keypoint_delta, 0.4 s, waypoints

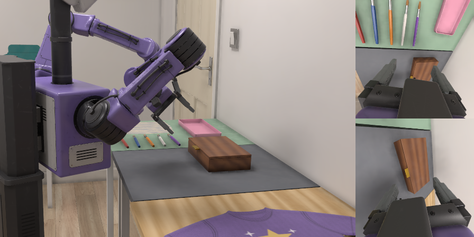R 19 354 1553, 69 70 18, 67 -72 18, 94. L -33 327 1748, 36 93 -1, 91 -34 24, 94. Base. Camera 508, 1 22 98, 100 -3 0

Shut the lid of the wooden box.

done
